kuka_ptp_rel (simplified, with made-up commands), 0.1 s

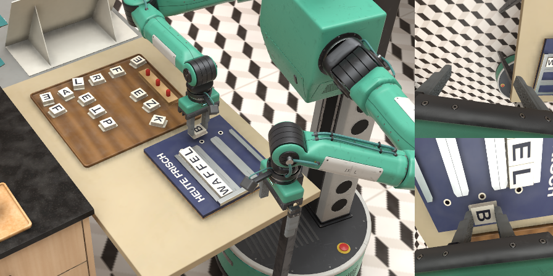R joints 79 16 -88 115 -101 93 -3, 421 29 56, 0 1 -100, 98 20 0, 37. L joints 141 84 -123 107 100 -106 23, 453 530 252, -1 0 -100, 0 -100 0, 110. Torso joints 582. Base. Camera 1032 1350 1421, -32 -65 -69, -91 40 4

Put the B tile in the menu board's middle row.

R: PTP_REL {A1 -0.47, A2 -0.14, A3 -0.48, A4 -0.27, A5 -0.66, A6 -0.38, A7 -0.07}
R: GRIP(27.9)
